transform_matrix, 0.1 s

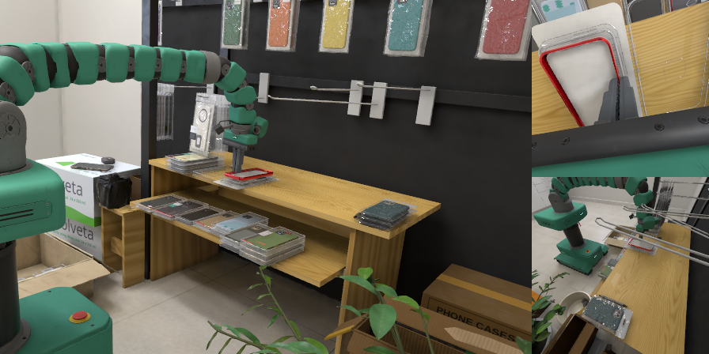R 750 -39 536, -1 5 -100, 2 100 5, 2. Camera -264 -962 854, 76 60 -24, 63 -77 8
matrix: -1.000 0.020 -0.008 0.750 0.020 0.999 0.051 -0.039 0.009 0.051 -0.999 0.536; gripper: 0.002

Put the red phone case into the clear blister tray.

matrix: -1.000 0.020 -0.009 0.750 0.020 0.997 0.077 -0.040 0.010 0.077 -0.997 0.532; gripper: 0.000
